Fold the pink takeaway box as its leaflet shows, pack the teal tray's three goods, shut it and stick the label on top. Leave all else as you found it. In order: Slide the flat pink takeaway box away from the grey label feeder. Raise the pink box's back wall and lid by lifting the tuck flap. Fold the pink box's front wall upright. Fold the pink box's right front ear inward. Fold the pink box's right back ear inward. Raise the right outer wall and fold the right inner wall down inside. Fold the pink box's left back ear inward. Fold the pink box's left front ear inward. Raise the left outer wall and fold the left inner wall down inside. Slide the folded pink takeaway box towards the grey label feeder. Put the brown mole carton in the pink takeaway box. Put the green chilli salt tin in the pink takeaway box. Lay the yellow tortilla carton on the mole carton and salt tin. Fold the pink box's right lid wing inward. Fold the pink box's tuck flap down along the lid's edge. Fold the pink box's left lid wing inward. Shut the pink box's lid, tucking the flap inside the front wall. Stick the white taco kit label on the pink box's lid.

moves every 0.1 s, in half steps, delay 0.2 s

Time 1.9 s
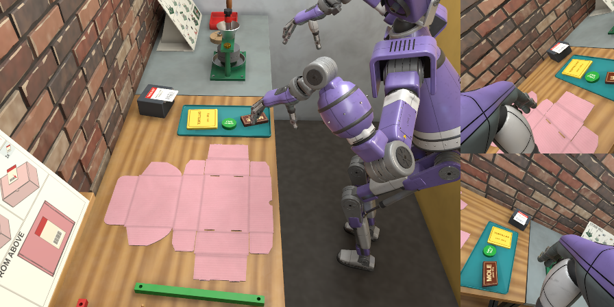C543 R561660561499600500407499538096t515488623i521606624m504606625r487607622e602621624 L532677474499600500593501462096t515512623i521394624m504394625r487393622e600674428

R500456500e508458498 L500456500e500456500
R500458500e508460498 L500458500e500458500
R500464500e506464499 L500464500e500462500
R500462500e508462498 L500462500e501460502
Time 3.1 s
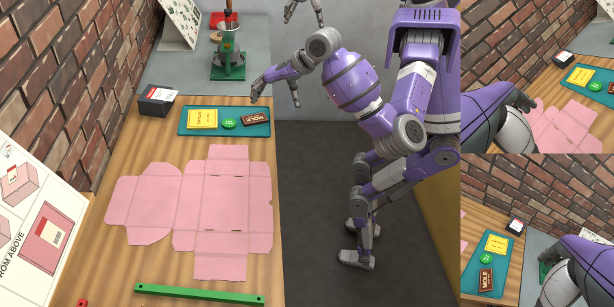C543 R561644561500600500407500538096t515488623i521606624m504606625r487607622e606604623 L531660474500600500593500462096t515512623i521394624m504394625r487393622e601656428

hold
B501502501
B501506504
B502511507
B503515509
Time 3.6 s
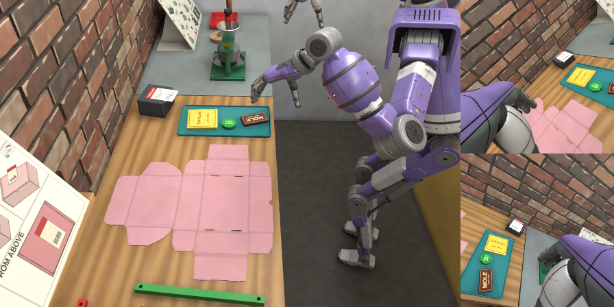C543 R561644560500600500407500538096t515488623i521606624m504606625r487607622e605604622 L531659473500600500593500462096t515512623i521394624m504394625r487393622e601656427

B504518510
B505522513
B505525515
B506528517
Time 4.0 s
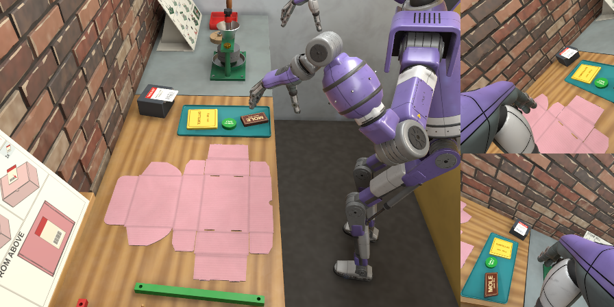C543 R556644552500600500406500535096t515488623i521606624m504606625r487607622e598604614 L530659464500600500594500465096t515512623i521394624m504394625r487393622e600656419

B506531518
B507533520
B507536521
B507538523
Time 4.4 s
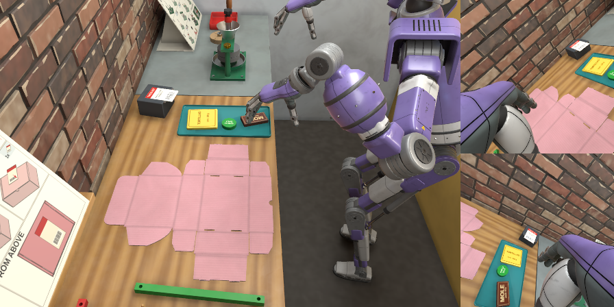C543 R549644536500600500405500530096t515488623i521606624m504606625r487607622e587604600 L526659447500600500595500470096t515512623i521394624m504394625r487393622e599656406

B507539523
B508540524
B508540525
B508540525
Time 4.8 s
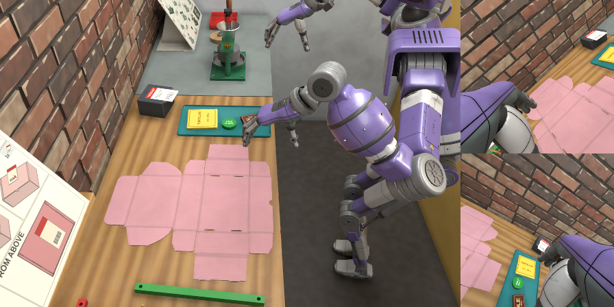C543 R541644515500600500403500524096t515488623i521606624m504606625r487607622e574604581 L524659425500600500597500476096t515512623i521394624m504394625r487393622e599656387

B508540524
B508541524
B508540523
B508537522
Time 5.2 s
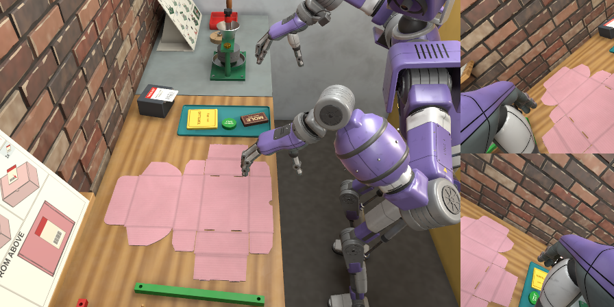C543 R532644489500600500401500516096t515488623i521606624m504606625r487607622e562604560 L523659398500600500599500484096t515512623i521394624m504394625r487393622e601656369

B507536522
B506533521
B506531518
B506528517
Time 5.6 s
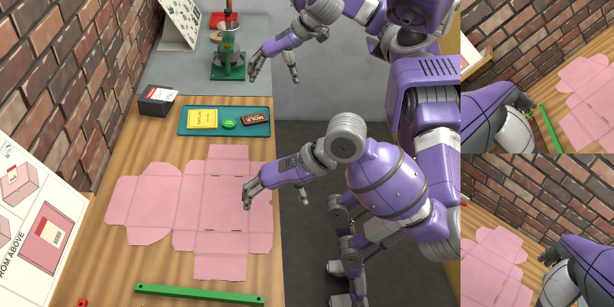C543 R527644471500600500401500511096t515488623i521606624m504606625r487607622e552604541 L523659379500600500599500489096t515512623i521394624m504394625r487393622e603656353

B505525515
B505521513
B504518511
B503515509
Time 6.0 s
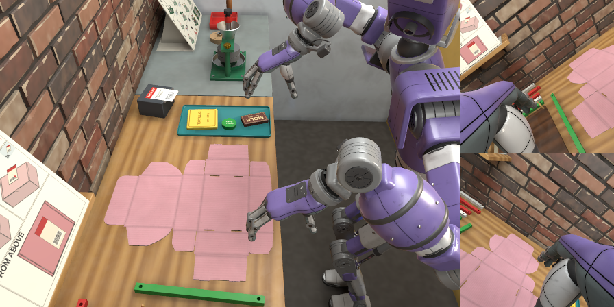C543 R524644454500600500400500506096t515488623i521606624m504606625r487607622e546604527 L525660363500600500600500494096t515512623i521394624m504394625r487393622e605656341

B502511506
B501506503
hold
hold
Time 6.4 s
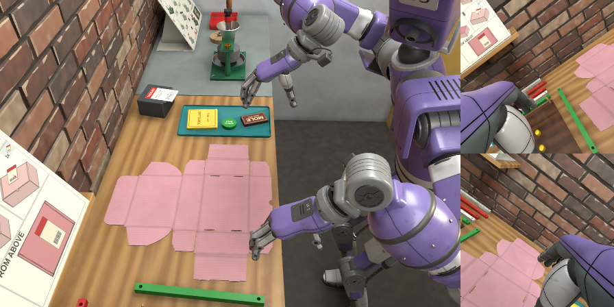C543 R523644446500600500400500504096t515488623i521606624m504606625r487607622e544604521 L526660354500600500600500496096t515512623i521394624m504394625r487393622e606656336

hold
hold
hold
Lt507496501i500497499m500499500
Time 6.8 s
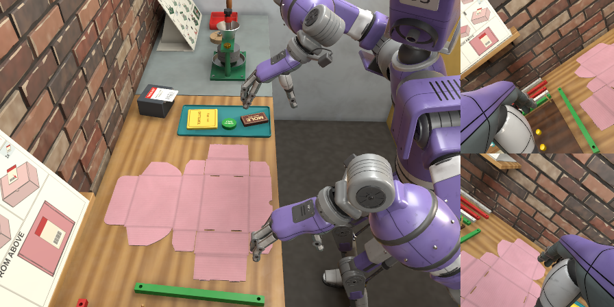C543 R523644447500600500400500504096t515488623i521606624m504606625r487607622e544604521 L526659355500600500600500496096t515512623i521394624m504394625r487393622e606656336

Lt537474501i501491496m500491499r500496499
Lt557443487i503475486m500478495r499487495
Lt548419466i505470479m500462483r497472485
Lt508414454i504473478m500466480r496470480
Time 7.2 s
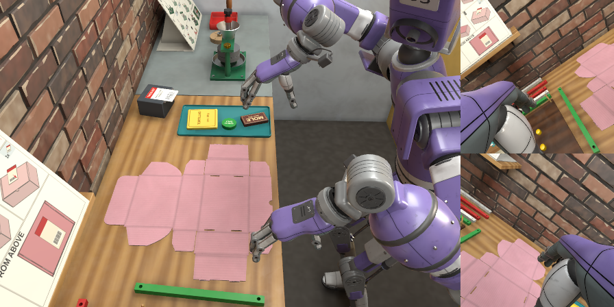C543 R523644447500600500400500504096t515488623i521606624m504606625r487607622e544604521 L526659355500600500600500496088t554486623i522384620m504383624r487387620e606656336

Lt485441465i503485485m501479484r496480485
Lm501492492r498491491
Lt488491497m500497497r499496495
Lt492496498
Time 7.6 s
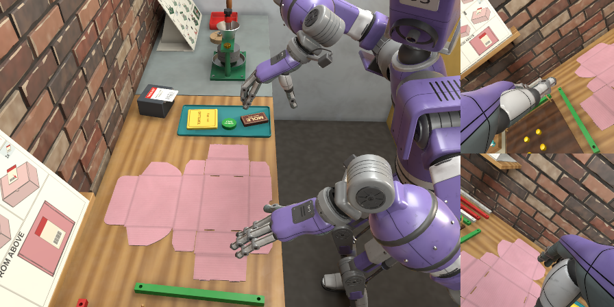C543 R523644447500600500400500504096t515488623i521606624m504606625r487607622e544604521 L526659355500600500600500496032t563401576i526360601m505348603r483358600e606656336

Rt507504501i500503499m500501500
Rt537527501i501509496m500509499r500504499
Rt557557487i503525486m500522495r499513495 Lt498499500
Rt548581466i505530479m500538483r497528485 Lt497499500
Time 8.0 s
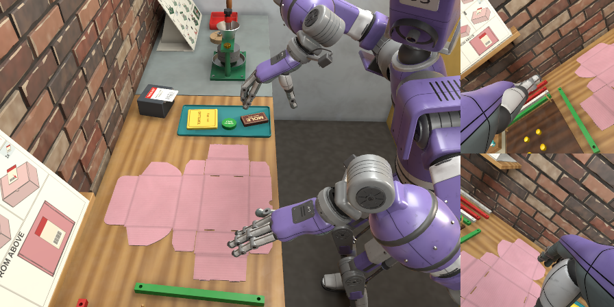C543 R523644447500600500400500504096t529496625i521609623m504609625r487608621e544604521 L526659355500600500600500496029t556397575i527360601m504347602r482355597e606656336

Rt508585454i504527478m500534480r496530480 Lt501500500
Rt485558465i503515485m501520484r496520485
Rt480529483m501508492r498510491
Rt489509495r499504495
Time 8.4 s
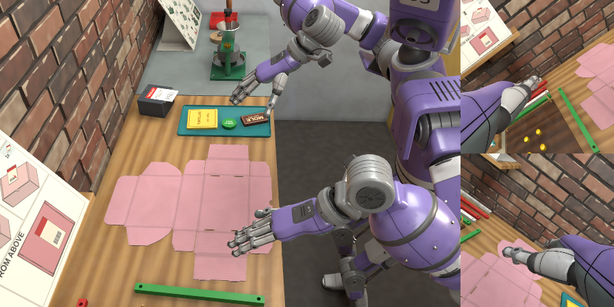C543 R523644447500600500400500504043t575585585i526638604m504648607r484638604e544604521 L526659355500600500600500496028t555396575i527360601m504347602r482355597e606656336

Rt493504499 Lt501500500
Rt495502499
R501504495496500498500t497502499 Lt499500500
R504508488490500492500 Lt497499500i500497496
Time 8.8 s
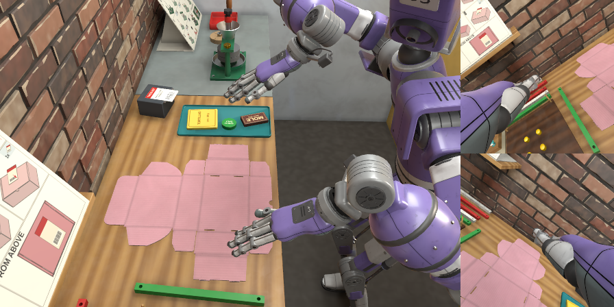C543 R523644447500600500400500504029t557603575i527640601m505653602r482644598e544604521 L526659355500600500600500496029t557397575i527360601m504347602r482355597e606656336

R507512480485500486500e496512505
R509516472478500483500e497512507 Lt499499500
R515520463472502477500e494518506 Lt501500500
R519520454465502469500t501500500e491530508
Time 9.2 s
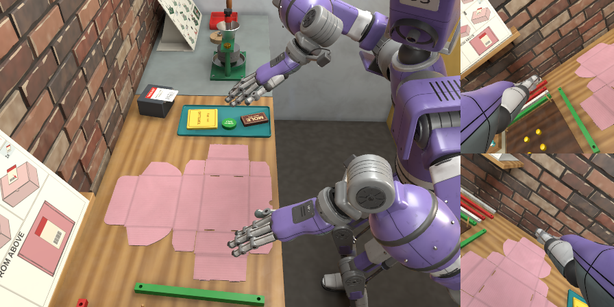C543 R525645443507599492400507503028t556604575i527640601m505653602r482644597e543606521 L526659355500600500600500496028t554396575i526360601m504347602r482355597e606656336

R521514445459504466500e492530510 Lt501500500
R522510440453508461500t499500500e491536512 Lt502500500
R525500436447510455500t497501500e491542512 Lt499500500
R524490432441514449500e490550511 Lt499500500
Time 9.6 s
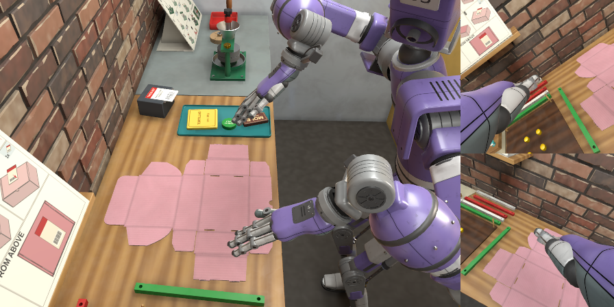C543 R530649430530588463406533500028t557603574i527640601m505653602r482644597e541612523 L526659355500600500600500496028t556396575i526360601m504347602r482355597e606656336

R522480428435516443500t499501500e491556512
R520470428431518436500t501500500e492566514
R519460430429518433500e492578507
R516450437429518428500t501500500i500503496e495588503
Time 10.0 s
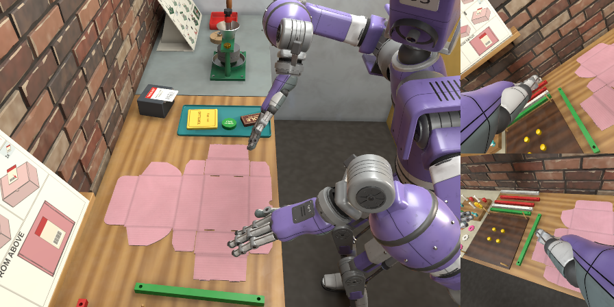C543 R536644414553546429426566487028t555604575i527640601m505653602r482644597e539624525 L526659355500600500600500496028t555396574i526360601m504347602r482355597e606656336

R507446449426520423500t502499500e500600500
R490440464426522419500t499500500e507606500
R469438484421526412500e515612498
R445446505424528408500t499500500
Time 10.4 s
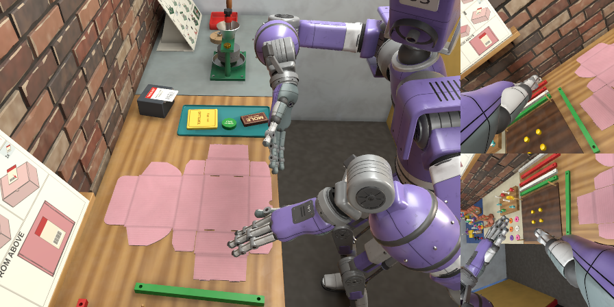C543 R538632404550485415458582461028t557603574i526640601m505653602r482644597e539643525 L526659355500600500600500496028t555396574i526360601m504347602r482355597e606656336

R422462530424530405500
R403482552425534403500t501500500
R385512573425536398500
R378548592427538397500
